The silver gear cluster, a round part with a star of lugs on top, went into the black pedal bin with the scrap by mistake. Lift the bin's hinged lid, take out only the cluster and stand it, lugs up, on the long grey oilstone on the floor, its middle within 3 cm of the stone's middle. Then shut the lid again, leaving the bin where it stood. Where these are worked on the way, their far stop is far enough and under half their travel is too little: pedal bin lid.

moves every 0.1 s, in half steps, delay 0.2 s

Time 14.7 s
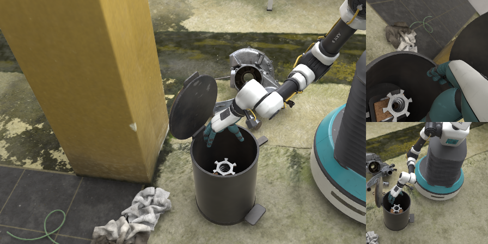C548 R514771460509600500400509500096t515489623i521604625m504604625r487605622l473599605e597731510

R499594502500526494500
R500592500501518496500
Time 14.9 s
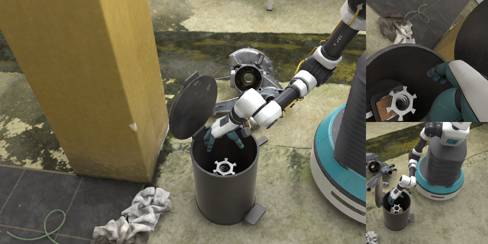C548 R514779460512599498401512511096t515489623i521604625m504604625r487605622l473599605e598733506

R502586501
R502570501
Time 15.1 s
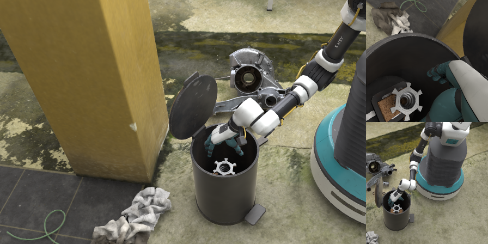C548 R514791460514599498403514518096t515489623i521604625m504604625r487605622l473599605e599733502

R502552501
R500528500
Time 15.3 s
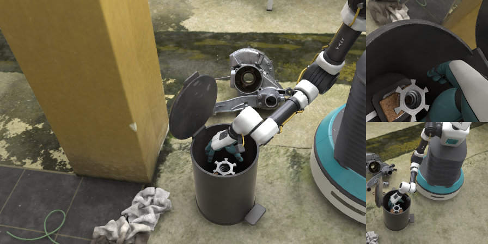C548 R514796460514599498403514519096t515489623i521604625m504604625r487605622l472599605e600734499

hold
hold
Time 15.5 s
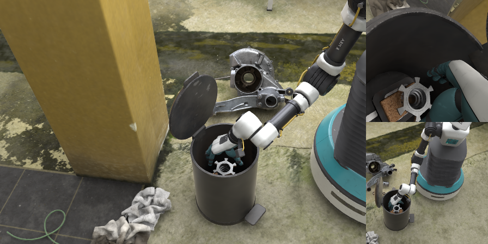C548 R514801460514599498403514518096t515489623i521604625m504604625r487605622l472599605e600734498

hold
R502516501
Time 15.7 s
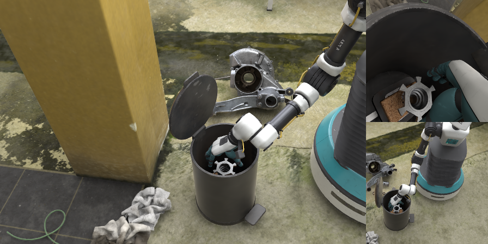C548 R514801460514599498403514518096t515489623i521604625m504604625r487605622l472599605e600734498

R501534502499502502500
R502548501
R500540500499500502500
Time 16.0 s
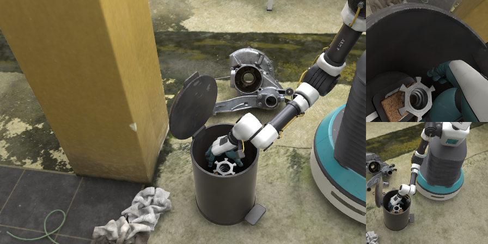C548 R514802460514599498403514518096t515489623i521604625m504604625r487605622l472599605e600734497

R501524498
hold
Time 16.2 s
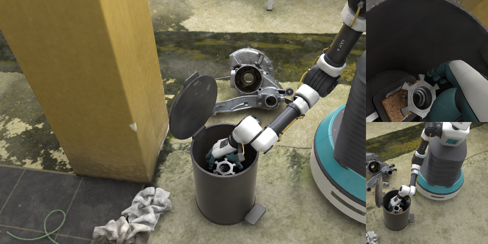C548 R514807461513599498403514519096t515489623i521604625m504604625r487605622l472599605e599734495

R502498501
hold
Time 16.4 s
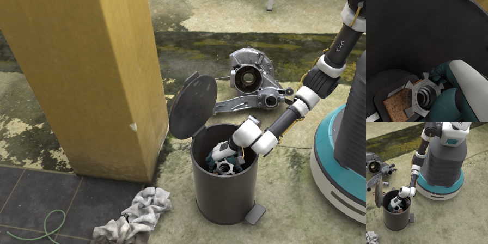C548 R514810460513599498403514519096t515489623i521604625m504604625r487605622l472599605e599734495

hold
Rt500514501i500486501m500488500r500489500l500489504
Rl500488504
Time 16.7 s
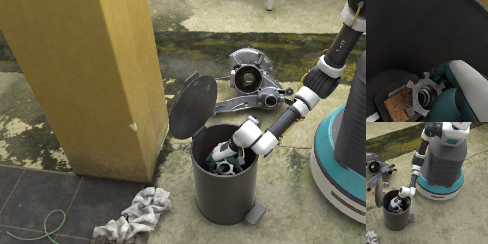C548 R514810460513599498403513519096t515489623i521604625m504604625r487605622l472599605e599734495

Rt500512500i500489500m500488500r500489500l500488503
Rt500510500i500490500m500488500r500489500l499491500
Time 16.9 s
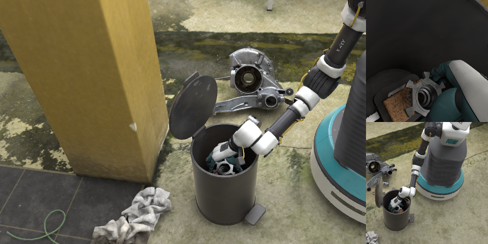C548 R514810460513599498403513519084t515497625i521595626m504597625r487599622l473591608e599734495

Rt500511500i500489500m500488500r500489500
R500496500t500512500i500490500m500488500r500489500l499497498
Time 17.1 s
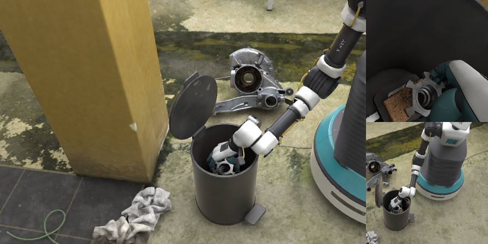C548 R514810461513599498403513519071t515504625i521589626m504590625r488593622l473583611e599734495

Rt500510500i500503500m500489500r500502500
Rt500506499i500498499m500500499r500500499l500502500
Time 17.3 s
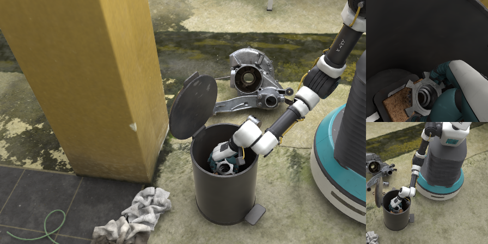C548 R514810461513599498403513519057t515511625i521583626m504582626r487585622l472578610e599734495

Rt501520497i500491499m500498499r500498499
Rt502532493i500483498m500493498
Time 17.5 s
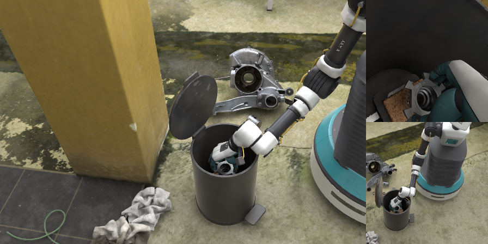C548 R514810461513599498403513519056t515511625i521584626m504581626r487586622l472579609e599734495

Rt502534492i499483498m500490498r500495500
Rt502536491i499479497m500486497l500496500
